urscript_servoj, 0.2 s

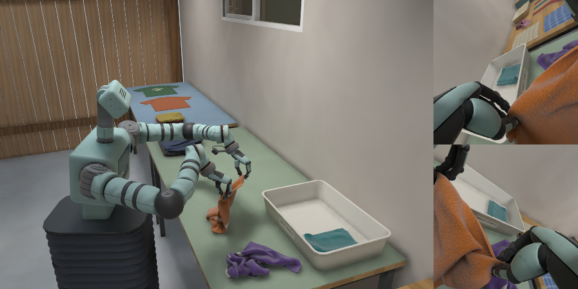R joints 85 50 -60 115 95 -125 136, 521 -110 215, 6 1 -100, 96 -28 6, 0, tips 13 30 105, 18 44 106, 3 40 105. L joints 81 43 -52 90 85 -83 59, 603 52 213, 3 -6 -100, -88 46 -5, 0, tips 17 -35 103, 17 -53 104, 3 -42 107. Torso joints 226. Base. Camera 517 -1328 939, -2 92 -38, 100 1 -3
servoj([1.4760, 0.8711, -1.0478, 2.0124, 1.6514, -2.1893, 2.3754]) # right
rq_move(255) # right
set_thumb([0.013, 0.030, 0.105]) # right
set_index([0.018, 0.044, 0.106]) # right
set_middle([0.003, 0.040, 0.105]) # right
servoj([1.4092, 0.7420, -0.9038, 1.5783, 1.4815, -1.4517, 1.0278]) # left
rq_move(255) # left
set_thumb([0.017, -0.035, 0.103]) # left
set_index([0.017, -0.053, 0.104]) # left
set_middle([0.003, -0.042, 0.107]) # left
set_torso([0.226])
set_base([0.000, 0.000, 0.0000])

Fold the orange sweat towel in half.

servoj([1.5029, 0.8807, -0.9893, 1.9944, 1.6562, -2.1526, 2.2605]) # right
set_thumb([0.017, 0.063, 0.088]) # right
set_index([0.015, 0.019, 0.093]) # right
set_middle([0.004, 0.031, 0.099]) # right
servoj([1.4448, 0.7854, -0.8796, 1.6020, 1.5369, -1.4881, 1.0657]) # left
set_thumb([0.017, -0.059, 0.090]) # left
set_index([0.017, -0.041, 0.100]) # left
set_middle([0.004, -0.027, 0.098]) # left
set_base([0.000, 0.000, -0.0002])
